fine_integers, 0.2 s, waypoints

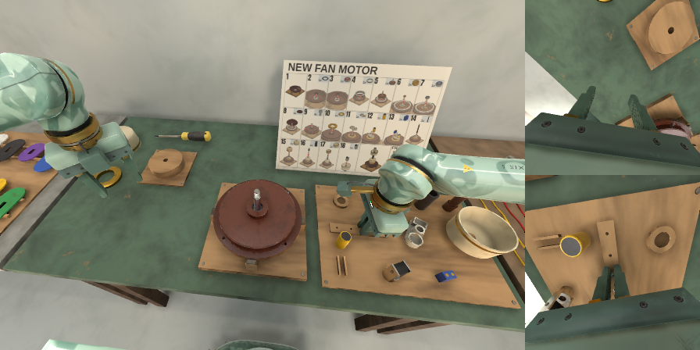R 418 -213 20, 1 0 -100, 100 9 1, 8. L 409 333 138, 0 -1 -100, 64 -76 1, 59. Base. Head 6 50. Camera 163 8 494, 64 6 -77, 10 -100 0
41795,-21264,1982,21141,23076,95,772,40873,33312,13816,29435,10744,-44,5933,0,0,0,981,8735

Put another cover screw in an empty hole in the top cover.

41555,-20388,5265,20636,23535,94,0,40878,33324,13810,29434,10744,-45,5933,13,15,2,998,8739
